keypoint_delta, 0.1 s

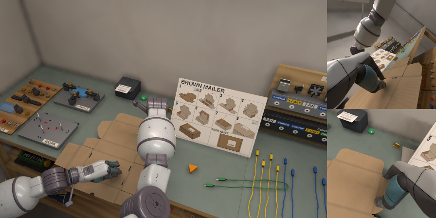R -54 967 840, -37 89 -29, 42 43 80, 32, tips 21 22 153, 21 95 155, 8 54 93. L -175 974 643, 54 73 43, -73 65 -20, 0, tips 21 -46 154, 24 -70 155, 8 -54 93. Base. Camera 1009, 2 68 74, 100 -3 0

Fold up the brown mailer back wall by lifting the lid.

R500500500t500500500i500500500m500501500 L501508502497503499503497500t500500500i501499499m500500499 B500500500
